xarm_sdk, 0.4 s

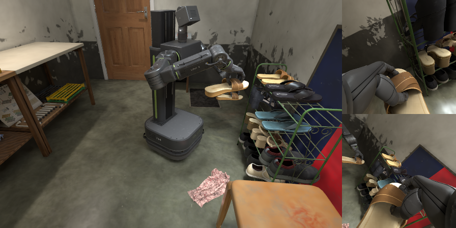R 504 -221 812, 10 20 -98, 50 84 22, 29, tips 13 20 104, 18 64 105, 4 59 105, -11 64 102, -23 61 92. L 373 359 469, 17 -23 -96, -81 -59 0, 30, tips 14 -19 104, 17 -65 105, 3 -58 104, -10 -59 102, -23 -69 91. Base. Camera 754 -1118 1166, -49 69 -53, 81 58 1
right.set_servo_cartesian([504.3, -221.4, 812.5, 167.4, -0.9, 149.5])
right.set_gripper_position(307)
right.move_thumb(12.7, 19.6, 103.6)
right.move_index(17.9, 63.7, 104.9)
right.move_middle(3.6, 58.9, 104.8)
right.move_ring(-11.2, 64.1, 101.9)
right.move_little(-22.6, 60.8, 91.8)
left.set_servo_cartesian([373.0, 359.4, 468.9, -179.9, -16.6, -54.0])
left.set_gripper_position(315)
left.move_thumb(13.6, -19.0, 103.5)
left.move_index(17.5, -64.5, 105.0)
left.move_middle(3.5, -58.3, 104.1)
left.move_ring(-10.5, -58.6, 101.5)
left.move_little(-23.1, -68.5, 91.1)
base.move(0.0, 0.0, 0.0)

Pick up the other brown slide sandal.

right.set_servo_cartesian([503.8, -221.3, 813.4, 167.5, -0.9, 149.4])
right.set_gripper_position(154)
right.move_thumb(12.2, 25.6, 103.1)
right.move_index(18.4, 57.0, 104.0)
right.move_middle(3.6, 58.2, 104.5)
right.move_ring(-11.2, 61.9, 101.6)
right.move_little(-22.5, 59.7, 91.8)
left.set_servo_cartesian([372.9, 359.4, 469.6, -180.0, -16.6, -54.0])
left.set_gripper_position(155)
left.move_thumb(13.4, -26.8, 102.5)
left.move_index(17.5, -59.7, 104.6)
left.move_middle(3.4, -58.1, 104.0)
left.move_ring(-10.4, -56.2, 100.8)
left.move_little(-23.2, -66.9, 91.4)
base.move(83.6, 49.0, 5.5)
